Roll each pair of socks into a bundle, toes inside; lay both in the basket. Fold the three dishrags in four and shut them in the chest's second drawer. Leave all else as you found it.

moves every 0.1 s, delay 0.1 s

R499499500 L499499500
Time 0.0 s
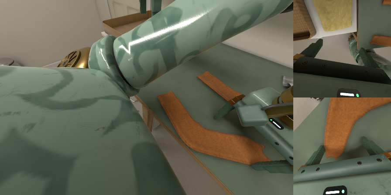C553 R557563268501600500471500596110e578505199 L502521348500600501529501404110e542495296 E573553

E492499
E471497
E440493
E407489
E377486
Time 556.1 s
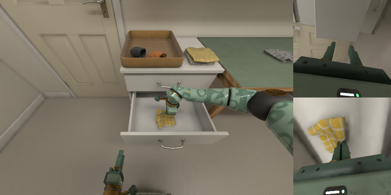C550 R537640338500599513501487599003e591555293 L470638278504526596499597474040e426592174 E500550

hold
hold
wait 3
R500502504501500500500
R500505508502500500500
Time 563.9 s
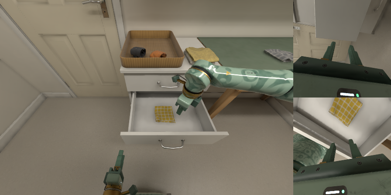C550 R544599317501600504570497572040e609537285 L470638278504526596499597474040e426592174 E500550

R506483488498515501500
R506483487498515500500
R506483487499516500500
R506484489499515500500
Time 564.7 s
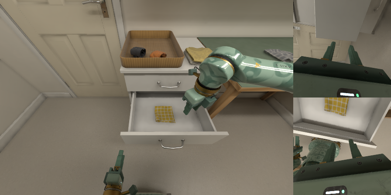C550 R548588308500600500591500542040e615534280 L470639278504526596499597474040e426592174 E500550

R500499500
R500495500e499496499 L500495500e499498500
R500488499501500500500e499490496 L500488500e497493500
R500480498e498482494 L500481500501500500500e497488499
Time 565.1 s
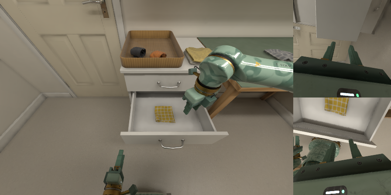C550 R548587309500600500591500542040e615534281 L470638279504526596499597474040e426593174 E500550

R500475498e497477493 L500476500e499484497
R499473499e496476493 L500474500e500482495
R499473500e496475493 L500473500e501481495
R500476500e497476493 L500477499e501482496
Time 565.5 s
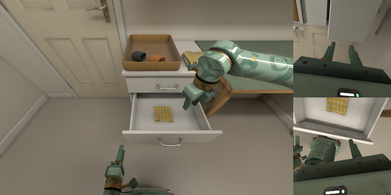C550 R548586314500600501591500542040e614534283 L470637284504525597499597475040e425596179 E500550

R500479500e497477493 L500479500e502483497
R500478500e497477493 L500478500e502483496
R500478500e497477493 L500478500e502483496
R500480499e497478493 L500479499e502483497
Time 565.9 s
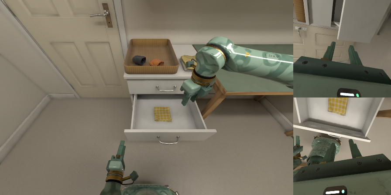C550 R548586319500600501591500542040e612534286 L470637289504525597499597475040e426598182 E500550

R500480500e497477493 L500480500e502482497
R500479500e496476493 L499479499e503482496
R500479500e496477494 L499479499e503482496
R499482500e496479494 L500482499e503483497
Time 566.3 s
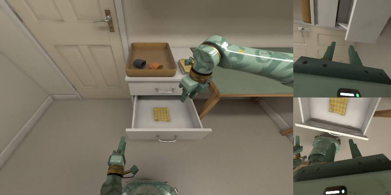C550 R548587325500600501591500542040e611534288 L470638295504525597499597475040e427600186 E500550

R500489500e496484495 L500489499499500500500e503485500
R500496500499500500500e498491497 L500495500
hold
hold
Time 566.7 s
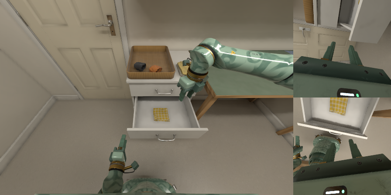C550 R548591328500600500591500542040e609534290 L470641298504526596499597474040e428601189 E500550

hold
hold
R504497506502508500495 L500499499
R508497512503515501491
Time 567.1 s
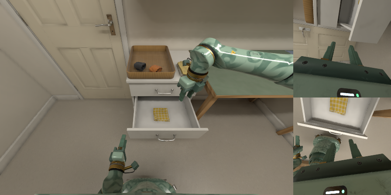C550 R549590328500600500591500541040e609534290 L470641298504526596499597474040e428601189 E500550

R510498515503518501500
R511498515503518501495
R510497515503517501500
R510497514503518501496
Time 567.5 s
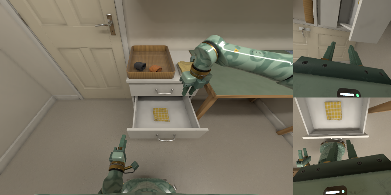C550 R553589335499600505599500516026e611535289 L470641298504526596499597474040e428601189 E500550

R510498514503518500500
R510498514503518500495
R510497515503517501500
R511497515504518501496
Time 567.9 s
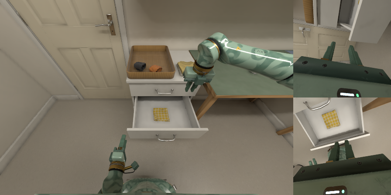C550 R557589341500600509600501490017e611535288 L470641298504526596499597474040e428601189 E500550

R511497515504518501500
R510497514503517501496
R510497514503517501500
R510498514503518500500
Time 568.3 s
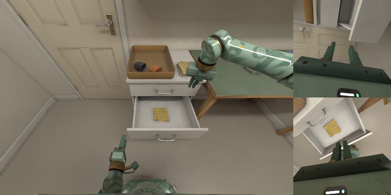C550 R562588347501599513594503465008e611536288 L470641298504526596499597474040e428601189 E500550

R511498515503518500500
R510498514503517501500
R506498508502511501500
R502499502501504500503
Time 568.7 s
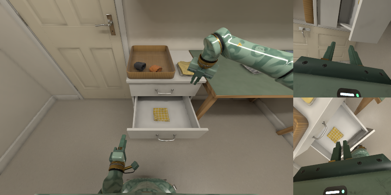C550 R566587353504599517582506443008e610537289 L470641298504526596499597474040e428601189 E500550

R500499500501500499503
R500499500500499500496
hold
R500499499500500500500
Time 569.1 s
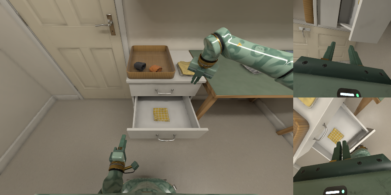C550 R566587353504598517582506443005e610537289 L470641298504526596499597474040e428601189 E500550

hold
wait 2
L501499500
L503497503501501499500
L508494508502504499500
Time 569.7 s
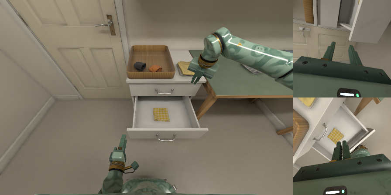C550 R566587353505598517582506443005e610537289 L470641298504526596499597474040e428601189 E500550

L513490514504507499500
L519485519506510498500
L525480523508513498500e493510523
L530475525509517498500e492511527
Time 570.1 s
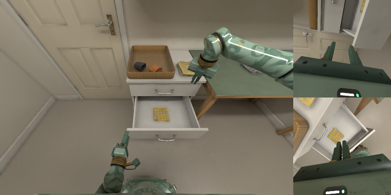C550 R566587353505598517582506443005e610537289 L475637303513521597498598480040e426603194 E500550

L534470526511520499500e489511533
L537466526512522500500
R500499500 L540464523512524501500
L541462519513527503500e483506550
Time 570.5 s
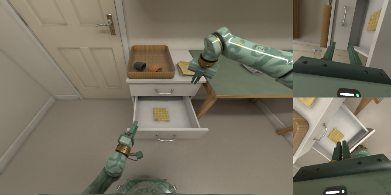C550 R566587353505598517582506443005e610537289 L489625314539506592496600495040e422608207 E500550

L540462515513529506500e482502554
L538464511513530509500e481497559
L533466507514530511500e480491561
L526473503513529515500e480486561
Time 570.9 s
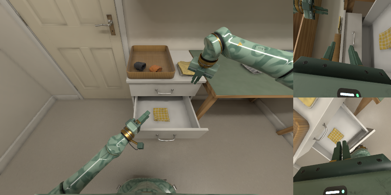C550 R566587353505598517582506443005e610537289 L506609320572495569491598517040e416609229 E500550

L520476501513529518500e479479562
L512482500512528522500e479473560
L503486499512526524500e480467558
L494490497512525527500e480462553
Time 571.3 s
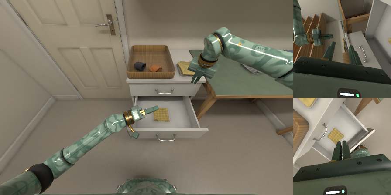C550 R566587353505598517582506443005e610537289 L515600321593507536478589541040e408601254 E500550

L487494495512524530500e482457549
L479497493513523532500e483454544
L471499493513522532500e484452538
L463499494512521533500e486451532
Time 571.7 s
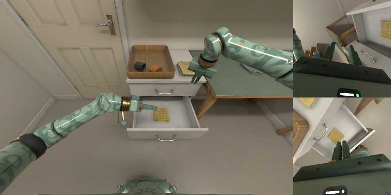C550 R566587353505598517582506443005e610537289 L510598319590542508463566565040e400585274 E500550

L457498495511519533500
L452495496509516532500
L448492499507513531500
L447488500505511529500
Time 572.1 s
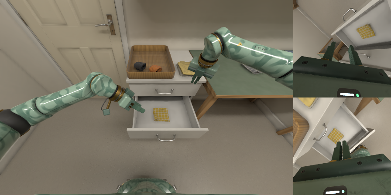C550 R566587353505598517582506443005e610537289 L493598318563578498459535584040e394565285 E500550

L448485500504508527500
L451482500503505524500
L455481499502503522500e493469501
L461482498501502519500
